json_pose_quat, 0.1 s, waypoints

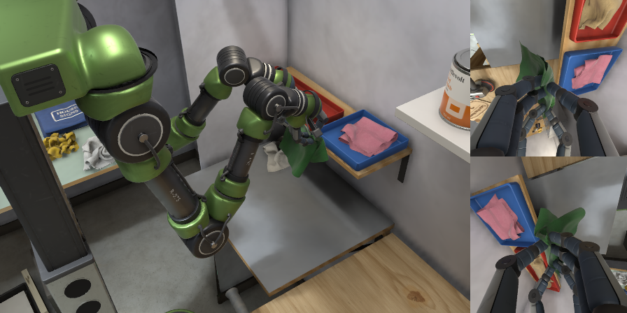R 527 -178 1299, 37 17 -91, -92 16 -34, 0, tips 0 -9 144, 12 8 146, -12 7 148. L 535 -105 1297, 32 -30 -90, 93 -6 36, 0, tips 0 6 145, 12 -11 146, -12 -7 149. Base. Camera -50 -884 1997, 35 68 -64, 86 -50 -7
{"right": {"position": [0.527, -0.178, 1.299], "rotation": [0.201, -0.644, 0.736, -0.059], "gripper": 0.000, "thumb": [0.000, -0.009, 0.144], "index": [0.012, 0.008, 0.146], "middle": [-0.012, 0.007, 0.148]}, "left": {"position": [0.535, -0.105, 1.297], "rotation": [0.224, 0.729, 0.647, 0.022], "gripper": 0.000, "thumb": [0.000, 0.006, 0.145], "index": [0.012, -0.011, 0.146], "middle": [-0.012, -0.007, 0.149]}, "base": [0.000, 0.000, 0.000]}

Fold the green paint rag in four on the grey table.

{"right": {"position": [0.517, -0.155, 1.243], "rotation": [0.199, -0.645, 0.736, -0.057], "thumb": [0.000, 0.004, 0.138], "index": [0.012, -0.002, 0.141], "middle": [-0.012, -0.009, 0.140]}, "left": {"position": [0.523, -0.081, 1.243], "rotation": [0.222, 0.729, 0.647, 0.022], "thumb": [0.000, -0.006, 0.139], "index": [0.012, -0.003, 0.143], "middle": [-0.012, 0.008, 0.142]}}
